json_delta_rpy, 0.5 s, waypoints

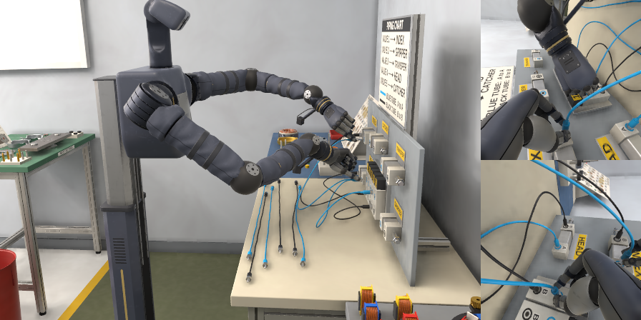R 673 96 122, 76 -16 -63, 20 98 0, 2, tips 8 31 125, 17 51 126, 7 45 66, -10 42 58, -21 41 53. L 670 185 241, 75 -1 -66, 1 100 0, 0, tips 15 -36 125, 16 -58 127, 7 -44 66, -10 -42 58, -21 -41 53. Base. Camera 473 -1475 604, -12 96 -26, 99 11 -3

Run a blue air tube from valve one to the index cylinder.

{"right": {"position": {"x": -0.1, "y": 0.9, "z": -0.5}, "rotation": {"roll": 0.2, "pitch": -0.6, "yaw": -3.0}, "grip": 0.00, "thumb": {"thumb_x": 3.9, "thumb_y": 10.0, "thumb_z": -3.0}, "index": {"index_x": 1.3, "index_y": -7.7, "index_z": -3.2}, "middle": {"middle_x": 0.0, "middle_y": 0.0, "middle_z": -0.6}, "ring": {"ring_x": 0.0, "ring_y": 1.0, "ring_z": -2.0}, "little": {"little_x": -0.3, "little_y": 0.0, "little_z": 0.3}}, "left": {"position": {"x": -0.1, "y": -0.3, "z": 0.2}, "thumb": {"thumb_x": 0.0, "thumb_y": -11.0, "thumb_z": -3.0}, "index": {"index_x": 1.3, "index_y": 10.4, "index_z": -3.0}, "middle": {"middle_x": 0.0, "middle_y": 0.0, "middle_z": 0.1}, "ring": {"ring_x": 0.0, "ring_y": 0.0, "ring_z": 1.0}, "little": {"little_x": 0.4, "little_y": 0.0, "little_z": 0.2}}}
